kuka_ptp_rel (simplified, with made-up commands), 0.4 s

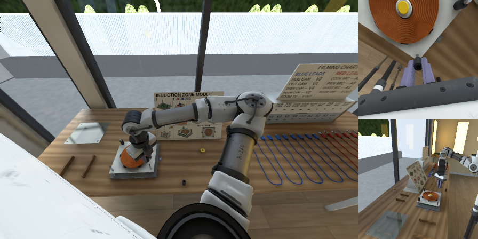R joints 11 105 -89 133 -78 81 44, 432 289 131, 0 -1 -100, 98 -22 0, 16. Torso joints 672. Base. Camera 245 36 629, 66 32 -68, 44 -90 0

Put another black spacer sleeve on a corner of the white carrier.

PTP_REL {A1 -16.86, A2 0.83, A3 -1.07, A4 -8.94, A5 1.42, A6 0.66, A7 2.23}
GRIP(0.1)
